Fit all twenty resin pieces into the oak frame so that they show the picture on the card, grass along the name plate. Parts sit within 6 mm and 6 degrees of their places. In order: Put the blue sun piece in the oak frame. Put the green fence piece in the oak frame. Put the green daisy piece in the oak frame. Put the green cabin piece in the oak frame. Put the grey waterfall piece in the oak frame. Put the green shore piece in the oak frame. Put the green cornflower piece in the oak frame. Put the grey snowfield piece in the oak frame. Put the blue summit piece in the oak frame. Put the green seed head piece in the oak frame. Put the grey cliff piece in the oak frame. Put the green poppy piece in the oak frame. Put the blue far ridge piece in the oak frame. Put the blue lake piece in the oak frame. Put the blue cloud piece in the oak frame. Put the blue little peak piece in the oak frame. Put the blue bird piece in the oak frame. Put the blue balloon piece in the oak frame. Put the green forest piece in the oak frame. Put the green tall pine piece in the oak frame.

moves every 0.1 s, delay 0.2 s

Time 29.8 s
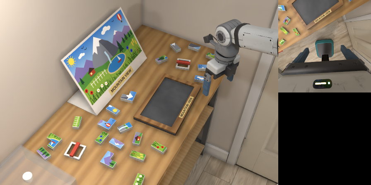C547 R561724465500600500580500560110e608635389

hold
B502500501
B509500505
B518500511
B527501519
B534501526
R499500500 B541501531
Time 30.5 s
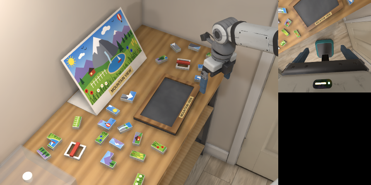C547 R557723468500600500580500561110e606635392

B546502535
B549502539
B550503540
B549504539
B546504536
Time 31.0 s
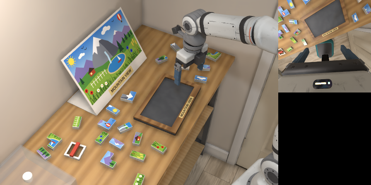C547 R531723481500600500573500568110e586635410

B540504530
B534505523
B527506513
R501500500 B517506503
B507507493
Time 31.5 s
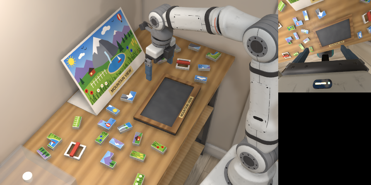C547 R508724486500600500566500575110e572635421

hold
hold
hold
hold
hold
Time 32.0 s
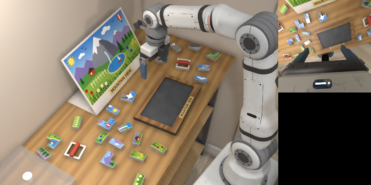C547 R506724488500600500566500576110e568635424

hold
hold
R497509500500500500460 B500500500
R494520500500500500460
R486530501500499500460
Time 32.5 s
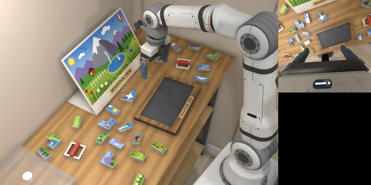C547 R506724488500600500566500575110e568635424

R481534501500499500460
R474536500500499500460
R468538500500498500460
R464537500500498500462
R463536500500498501500
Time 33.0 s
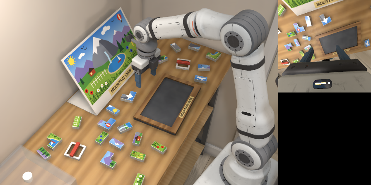C547 R497740488501600500565500576072e559638430

R463536501
R463536501500499501500
R464536501500498500500
R466536500
R471534500500499501500
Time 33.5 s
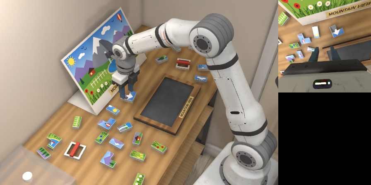C547 R476762488501600500562500579039e538651442

R477530500500499501500
R485521500
R490513500
R496505500
hold
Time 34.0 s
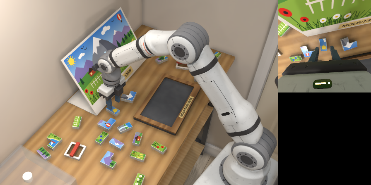C547 R465775488501600500561500580039e527659446

hold
hold
R500500500500499500500
hold
hold
R499505499
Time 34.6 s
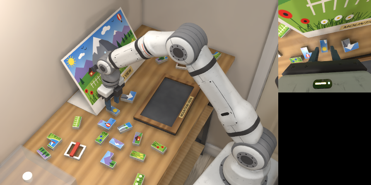C547 R465776488500600500560500580039e526660447

R499511498501499501500
R499515498
R500514499
R501511500
R500506500
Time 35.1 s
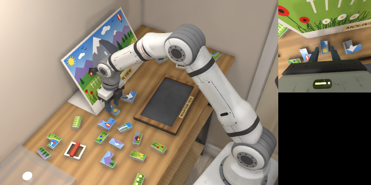C547 R464779488499600501559500581039e525661447

R500502500
hold
hold
R501500500500500500483
hold
hold
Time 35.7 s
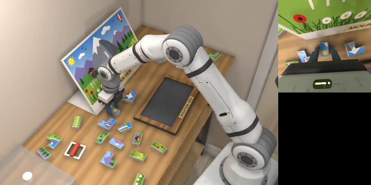C547 R464783488499600500559500581039e524663448

hold
hold
hold
R500497500500500500495
R500491500
R501482499500501500500
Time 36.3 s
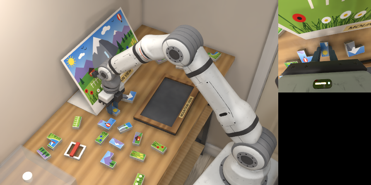C547 R464783488499600500559500581027e524663448

R504471499500504500500
R508469498500510499500
R513474499500516499500
R518485498499522500500
R524493498499528500500
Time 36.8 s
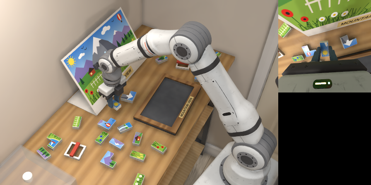C547 R466771487500600501567499574027e528658445

R528498497500532500500
R529500497500533500500
R530500496500533500500
R530500497500534499500
R530500496500534499500
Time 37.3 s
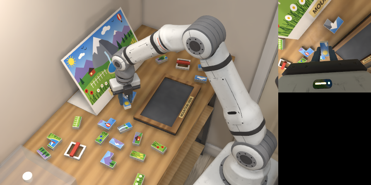C547 R481768486500600500597500524027e539650442

R529500496500533500500
R527500497500531500500
R522501498500527500500
R517505498500521499500
R512509498500515499500
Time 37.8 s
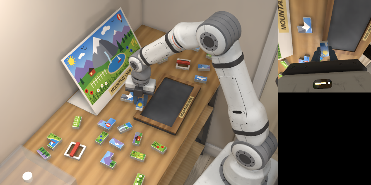C547 R494768484500600500596500472027e546646440

R506510499500509500500
R503509500
R501506500
R500504500500500500500
hold
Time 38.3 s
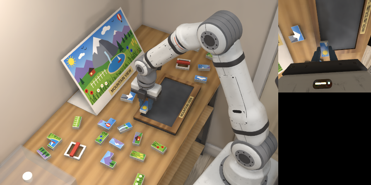C547 R499773484500600500589500454027e547646441

hold
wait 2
R501500500
R503502501
R503504502
R502505501
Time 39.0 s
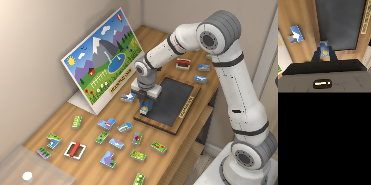C547 R499774484500600500589500454027e546646441

R500505500
R500505500
R500506500
R500506500
R500505500
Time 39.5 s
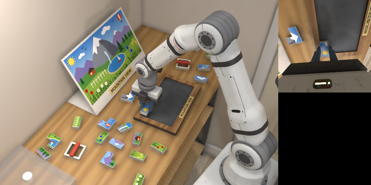C547 R499776484500600500589500454027e545647443

R499504499
R498503499
R498502499
hold
R500500500
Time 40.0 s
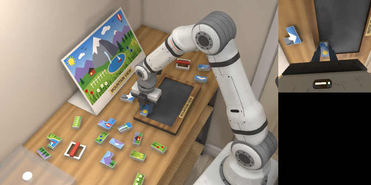C547 R499779484500600500589500454027e544648444

hold
hold
R500500500500500500513
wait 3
R500500500
hold
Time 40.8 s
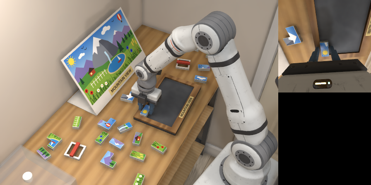C547 R499779484500600500589500454040e543648444

R500497500
R500491500
R497482497500499500500
R492473493500498500500
R484472488500497500500
R476478483500496500500
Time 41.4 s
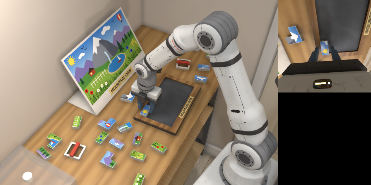C547 R498775484500600500589500455040e545647442

R468487479500494500500
R459494477500493500500
R454499478499492500500
R451500481499492500500
R451500485500492501500
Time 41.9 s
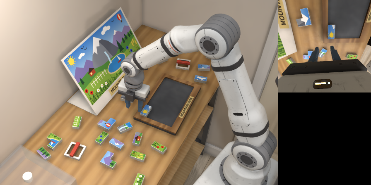C547 R482766474501600501593500464040e540647435

R450500488500492501500
R449500493500492500500
R447500498500493500500
R448502502500493501500
R450506505499492501500
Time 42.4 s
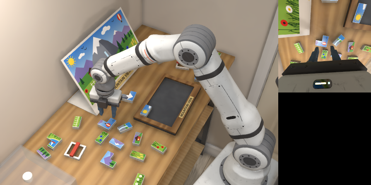C547 R456766467501600501597499478040e524656435

R455512508499493501500
R461520509500494501500
R472521508501496501500
R482517506500497500500
R490509504
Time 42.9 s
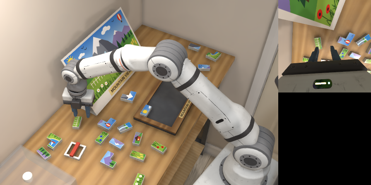C547 R432772470500600500599500490040e509673439

hold
R500500500501500501500
hold
hold
hold
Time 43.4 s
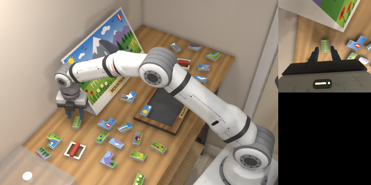C547 R429776472500600500600500491040e507677440

R501505500
R501511499500501500500
R501515499
R500515499
R501511500
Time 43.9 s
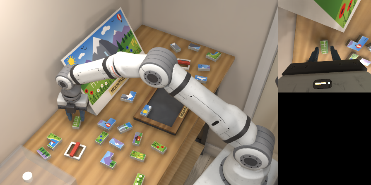C547 R429779472500600500600500490040e506678440

R500506500
R500502500
hold
hold
hold
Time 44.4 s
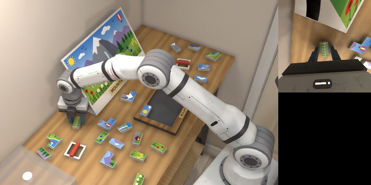C547 R429783471500600500600500490040e505679440

R500499500500500500482
hold
hold
hold
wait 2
R501497500
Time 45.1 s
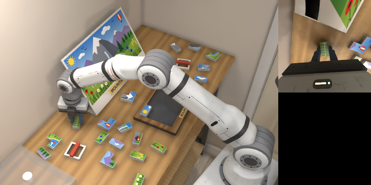C547 R429783471500600500600500490027e505679440

R501491500
R502480499499499500500
R505468498499496500500
R512463497500490500500
R520466494500483500500
R528476492500476500500
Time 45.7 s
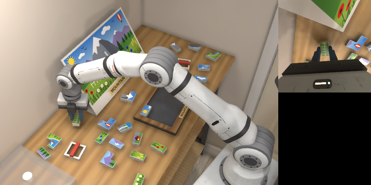C547 R430775471500600500600500493027e508675439

R535487492500470500500
R540495492500466500500
R542499493500465499500
R542500494500465499500
R542500496500465499500
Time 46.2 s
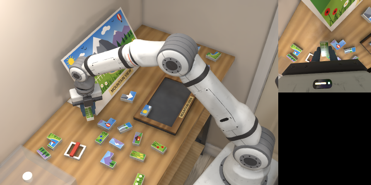C547 R445764468499600500593501537027e520660435

R542500497500465500500
R542500499500465500500
R542500501500465500500
R541499503500465499500
R541499504500465499500
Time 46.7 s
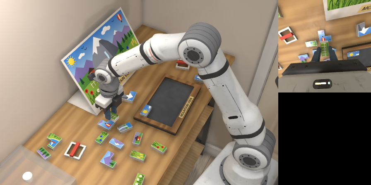C547 R467765466500600500553500585027e534649433

R541500506500465500500
R541500508500465500500
R541500509501465500500
R540500510501465500500
R540500512500465499500
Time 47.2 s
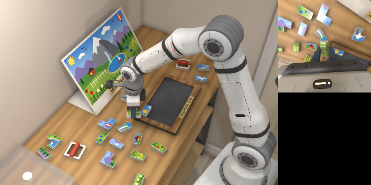C547 R488764468500600499492501600027e547643431

R540499515500465499500
R539500516500465500500
R536503515501467500500
R531510514501471499500
R524516512501476499500
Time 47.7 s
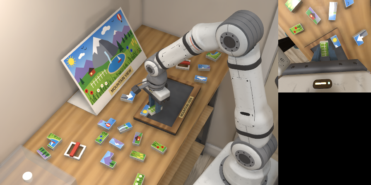C547 R509764475500600499435500576027e558639431

R517519509500483500500
R510516506500490500500
R504511503
R501506501
R500504500500500500500
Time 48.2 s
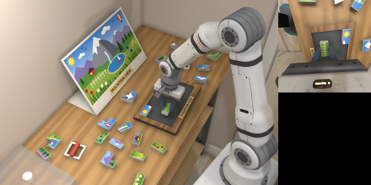C547 R521772481500600500411500546027e558640437

hold
hold
hold
hold
R500500499
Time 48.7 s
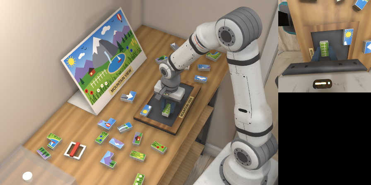C547 R521774481500600500411500546027e558641438

hold
R500501499
R500503499
R500505499
R500506500
R500505500
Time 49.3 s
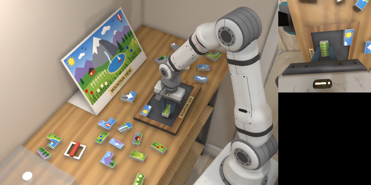C547 R521775481500600500411500546027e557641438

R500505500
R500505500
R500505500
R500504500
hold
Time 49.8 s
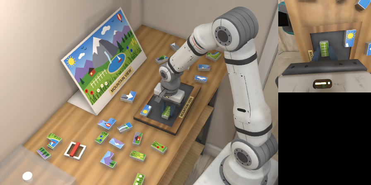C547 R521778481500600500411500546027e555642440

hold
R501500500
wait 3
R500500500500500500540
hold
hold
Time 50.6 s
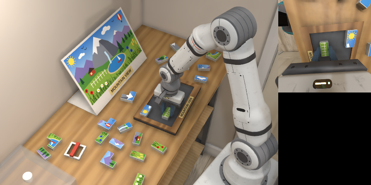C547 R521779481500600500411500546027e555643441

hold
hold
hold
hold
hold
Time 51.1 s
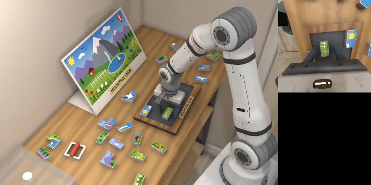C547 R521779481500600500411500546065e555643441

R500496500
R500490499
R498482495500502500500
R496473489500506500500
R492472480500512500500
R489479470500518500500
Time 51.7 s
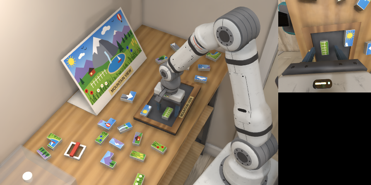C547 R521775480500600500411500547067e557641438

R485490460500522500500
R482496453500525500500
R480499448499527500500
R479500446499529500500
R479501446499529500500
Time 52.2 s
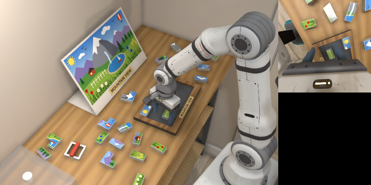C547 R514766463500600501431500573067e562637425

R479500446499528501500
R479500446499528501500
R479500446499528500500
R479502447499528500500
R479505448499528500500
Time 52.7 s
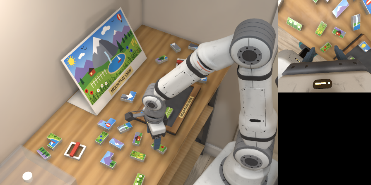C547 R502766432500600501481499598067e560636414

R481511453499526500500
R484520460499523500500
R488523470499517501500
R492519480499511501500
R495511490499506501500
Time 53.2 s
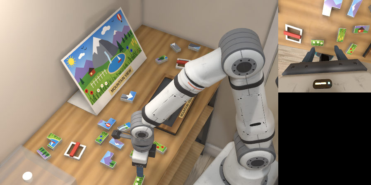C547 R494770410501600501523499597067e551638409

R498505496
hold
R500500500500500500500
hold
hold
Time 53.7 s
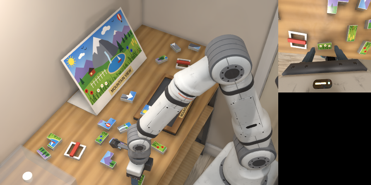C547 R492776404500600500533500594067e545640407

hold
R500505500
R500510500
R500514500
R500513500
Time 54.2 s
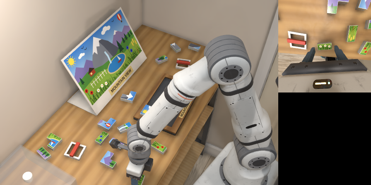C547 R492778405500600500534500594067e543641407

R500510500
R500506500
hold
hold
hold
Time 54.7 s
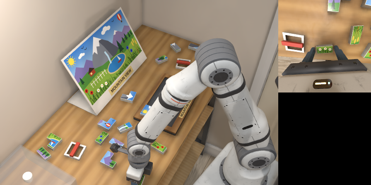C547 R491782405500600500534500594067e539643406

R500500500500499500484
hold
hold
hold
hold
hold
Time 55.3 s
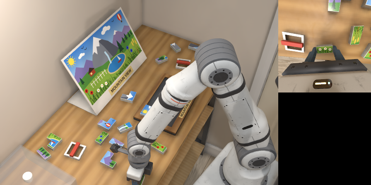C547 R491782405500600500533500594055e539643406

R500496500500500500494
R500490500
R502480502
R504468506500501500500
R508463514
R512467524500501500500
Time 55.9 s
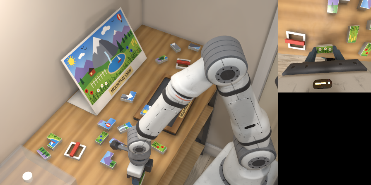C547 R492775406500600500533500594055e547640407

R516478534500502499500
R520489543500503499500
R524497548501503499500
R526500551501502500500
R526500551501502500500
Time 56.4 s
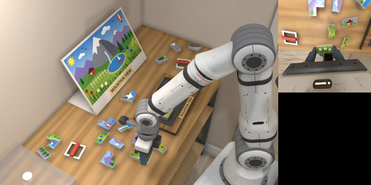C547 R501764424500600499537501593055e562635412

R526500552501503500500
R526501552501503499500
R526501552501503499500
R526501552
R526500552501502500500
